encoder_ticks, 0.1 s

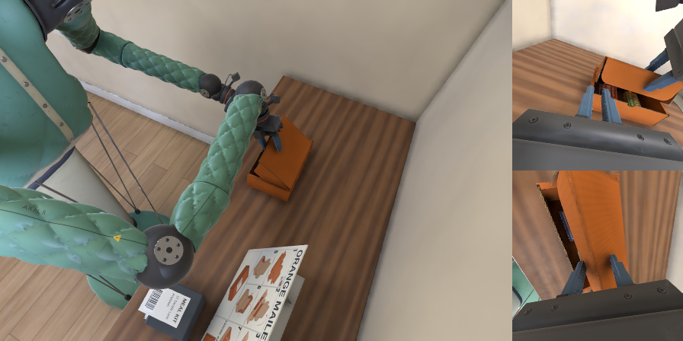R joints 63 -14 -98 86 41 -91 10, 540 426 1001, 39 2 -92, 92 4 39, 44. L joints -46 23 25 126 34 -11 3, 434 548 988, 96 8 -26, 10 -99 7, 16. Torso joints 924. Base. Camera 748 -140 1801, -22 48 -85, 88 46 3
2768,1889,931,3027,2517,1012,2164,44,1521,2306,2329,3483,2436,1923,2080,16,924,0,0,2048

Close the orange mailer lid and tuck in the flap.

2769,1884,899,3035,2461,1012,2197,44,1522,2306,2329,3482,2436,1922,2080,16,924,0,0,2048
